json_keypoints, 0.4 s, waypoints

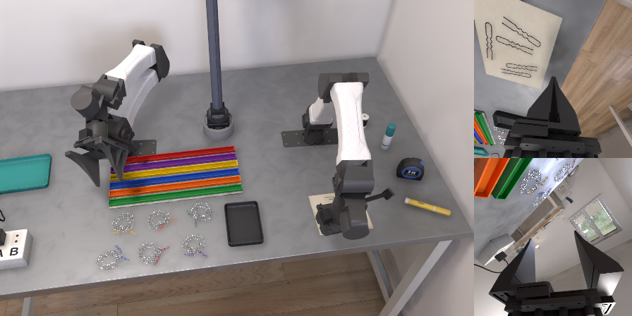R 269 -301 920, 95 3 -32, 13 87 48, 75. L 429 314 845, -5 -5 -100, 98 17 -6, 1. Camera 1008 -23 1852, -64 5 -76, 8 100 0
{"right": {"points": [155.4, -305.3, 958.8, 262.7, -342.5, 897.4, 275.2, -260.0, 942.9]}, "left": {"points": [435.3, 319.8, 964.5, 439.3, 316.0, 844.2, 418.5, 312.5, 845.4]}}

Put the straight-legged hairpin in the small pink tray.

{"left": {"points": [385.8, 316.1, 974.0, 407.6, 316.5, 855.6, 389.7, 306.9, 854.0]}}
